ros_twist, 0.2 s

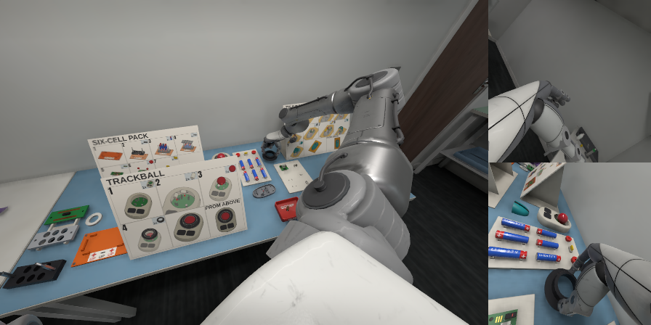R 495 -663 45, 0 0 -100, 91 42 0, 35, tips 13 14 134, 16 83 135, 7 47 74, -11 43 65. L 458 414 513, 90 42 -9, 42 -91 0, 104, tips 9 10 133, 25 -112 135, 6 -113 135, -11 -113 131. Base. Head -46 43. Camera 112 -62 637, 50 -52 -69, -72 -70 0

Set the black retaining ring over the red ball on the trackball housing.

right_twist: {linear: {x: -0.003, y: 0.001, z: 0.013}, angular: {x: 0.00, y: 0.00, z: 0.00}}
right_gripper: {position: 0.020}
right_thumb: {thumb_x: 0.000, thumb_y: 0.000, thumb_z: 0.000}
right_index: {index_x: 0.000, index_y: 0.000, index_z: 0.000}
right_middle: {middle_x: 0.000, middle_y: 0.000, middle_z: -0.006}
right_ring: {ring_x: 0.000, ring_y: 0.005, ring_z: -0.006}
left_twist: {linear: {x: -0.002, y: 0.002, z: 0.000}, angular: {x: 0.00, y: 0.00, z: 0.00}}
left_gripper: {position: 0.104}
left_thumb: {thumb_x: 0.000, thumb_y: 0.000, thumb_z: 0.000}
left_index: {index_x: 0.000, index_y: 0.000, index_z: 0.000}
left_middle: {middle_x: 0.000, middle_y: 0.000, middle_z: 0.000}
left_ring: {ring_x: 0.000, ring_y: 0.000, ring_z: 0.000}
cmd_vel: {linear: {x: 0.000, y: 0.000}, angular: {z: 0.00}}
head: {pan: 0.00, tilt: 0.00}
